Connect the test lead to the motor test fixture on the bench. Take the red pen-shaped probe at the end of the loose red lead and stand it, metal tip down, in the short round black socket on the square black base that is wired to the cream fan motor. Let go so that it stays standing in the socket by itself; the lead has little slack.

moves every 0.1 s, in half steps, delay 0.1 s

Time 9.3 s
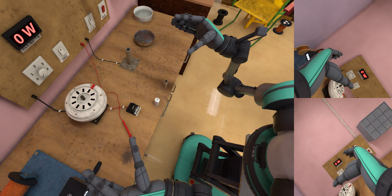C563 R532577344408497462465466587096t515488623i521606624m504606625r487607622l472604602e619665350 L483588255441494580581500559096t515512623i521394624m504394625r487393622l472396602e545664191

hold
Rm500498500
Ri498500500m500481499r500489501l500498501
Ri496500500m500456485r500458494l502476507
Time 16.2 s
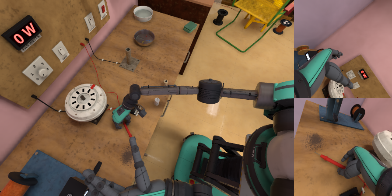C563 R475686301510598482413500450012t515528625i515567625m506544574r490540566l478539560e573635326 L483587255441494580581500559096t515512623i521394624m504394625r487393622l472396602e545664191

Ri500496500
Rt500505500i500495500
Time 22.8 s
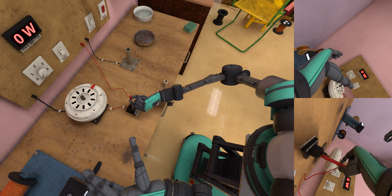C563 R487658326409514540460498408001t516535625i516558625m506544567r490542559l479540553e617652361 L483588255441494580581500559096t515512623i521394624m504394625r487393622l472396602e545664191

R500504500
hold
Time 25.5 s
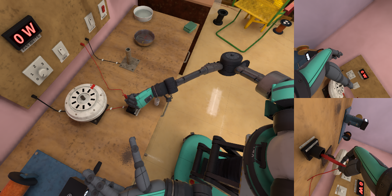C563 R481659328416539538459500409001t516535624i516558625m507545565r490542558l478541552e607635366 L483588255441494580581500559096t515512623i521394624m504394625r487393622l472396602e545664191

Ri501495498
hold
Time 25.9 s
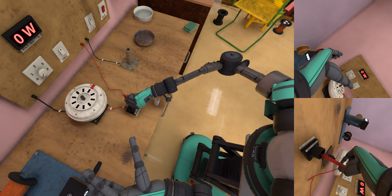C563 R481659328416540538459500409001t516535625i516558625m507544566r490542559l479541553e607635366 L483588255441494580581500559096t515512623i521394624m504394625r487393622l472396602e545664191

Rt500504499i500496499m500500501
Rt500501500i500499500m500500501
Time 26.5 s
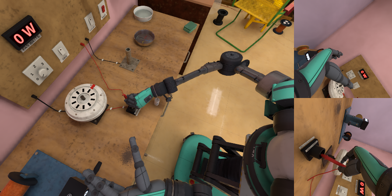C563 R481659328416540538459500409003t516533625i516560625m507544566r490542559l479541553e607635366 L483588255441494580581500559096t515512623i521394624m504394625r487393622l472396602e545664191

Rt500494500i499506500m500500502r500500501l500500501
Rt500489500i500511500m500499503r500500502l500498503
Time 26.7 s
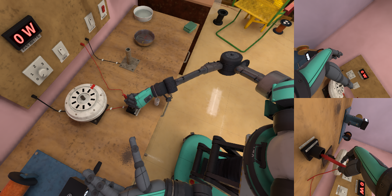C563 R481659328416540538459500409005t516532625i516561625m507544566r490542559l479541553e607635366 L483588255441494580581500559096t515512623i521394624m504394625r487393622l472396602e545664191

Ri499508500m500498504
Rt500495500i500505500m500499504r500500502l500498503
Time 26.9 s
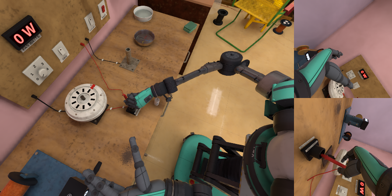C563 R481659328416540538459500409012t516527625i515566625m507543568r490542560l479541554e607635366 L483588255441494580581500559096t515512623i521394624m504394625r487393622l472396602e545664191

Rm500501505r500500502l501499502
Rl500500502
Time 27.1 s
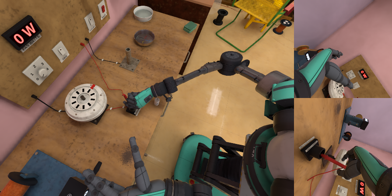C563 R481659328416540538459500409019t516522625i515571625m507542571r490542562l478539557e607635366 L483588255441494580581500559096t515512623i521394624m504394625r487393622l472396602e545664191

Rr500500502
Rr500500502l500500502
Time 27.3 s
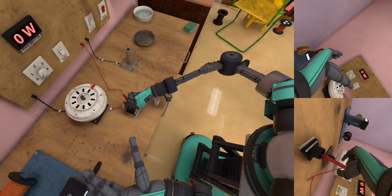C563 R481659328416540538459500409020t516522625i515571625m507543573r490542563l479539558e607635366 L483588255441494580581500559096t515512623i521394624m504394625r487393622l472396602e545664191

hold
Rr500499501
Rr500499501
hold
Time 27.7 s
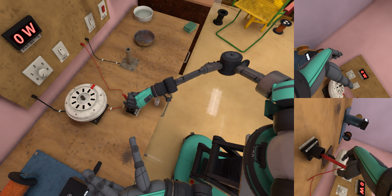C563 R481659328416540538459500409020t516522625i515571625m507544574r490541565l479538559e607635366 L483588255441494580581500559096t515512623i521394624m504394625r487393622l472396602e545664191

Rr500499501
hold
R504498499t500495500i500505500
R509498495t500490500i500510500
R520496490t500487500i500513500
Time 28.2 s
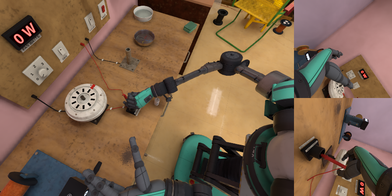C563 R481659328416540537459500409024t516520625i515574626m507544574r490540566l479539559e607635366 L483588255441494580581500559096t515512623i521394624m504394625r487393622l472396602e545664191

R533492485
R547484481
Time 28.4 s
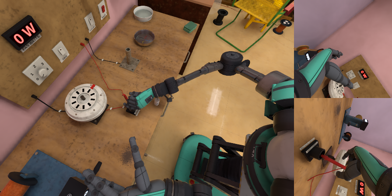C563 R483659327416540537459500409033t515514625i515581626m507544574r490540566l479539559e608636366 L483588255441494580581500559096t515512623i521394624m504394625r487393622l472396602e545664191

R554474477
R556464476
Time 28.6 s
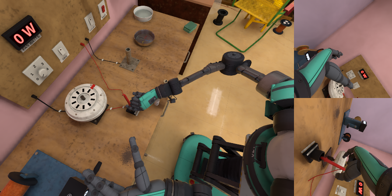C563 R488657324416540537459500409040t515509625i515585626m507544574r490540566l479539559e613637368 L483588255441494581581500559096t515512623i521394624m504394625r487393622l472396602e545664191

R551458475
R541462482
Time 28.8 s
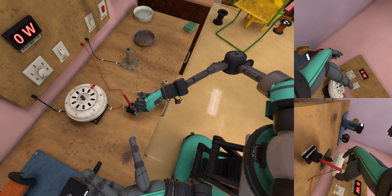C563 R494653322416540537459500409041t516508625i515585626m507544574r490540566l479539559e616636369 L483588255441494581581500559096t515512623i521394624m504394625r487393622l472396602e545664191

R528472488
R515484494
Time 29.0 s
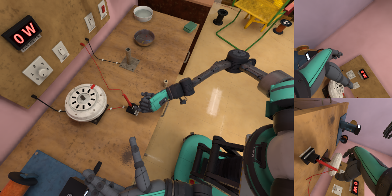C563 R497650320416540537459500409041t516508625i515585626m507544574r490540566l479539559e617635370 L483587255441494580581500559096t515512623i521394624m504394625r487393622l472396602e545664191

hold
hold
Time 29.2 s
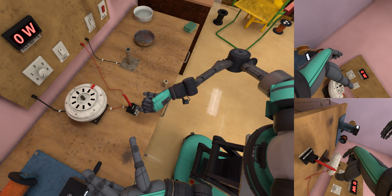C563 R499648320416540537459500409041t516508625i515585626m507544574r490540566l479539559e618635370 L483588255441494580581500559096t515512623i521394624m504394625r487393622l472396602e545664191

hold
hold
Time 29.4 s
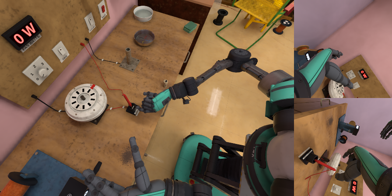C563 R499648320416540538459500409041t516508625i515585626m507544574r490540566l479539559e618635370 L483588255441494580581500559096t515512623i521394624m504394625r487393622l472396602e545664191

hold
hold
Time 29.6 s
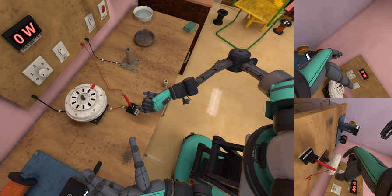C563 R499648320416540537459500409041t516508625i515585626m507544574r490540566l479539559e618635370 L483588255441494580581500559096t515512623i521394624m504394625r487393622l472396602e545664191

hold
hold
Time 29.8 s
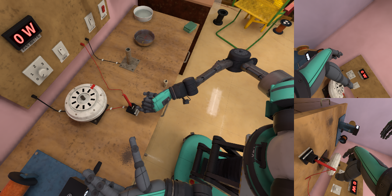C563 R499648320416540537459500409041t516508625i515585626m507544574r490540566l479539559e618635370 L483588255441494580581500559096t515512623i521394624m504394625r487393622l472396602e545664191

hold
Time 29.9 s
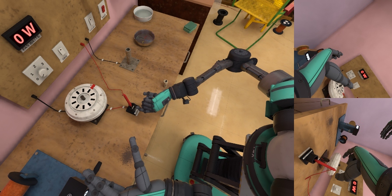C563 R499648320416540537459500409041t516508625i515585626m507544574r490540566l479539559e618635370 L483588255441494580581500559096t515512623i521394624m504394625r487393622l472396602e545664191

hold
hold
hold
R500498500
done
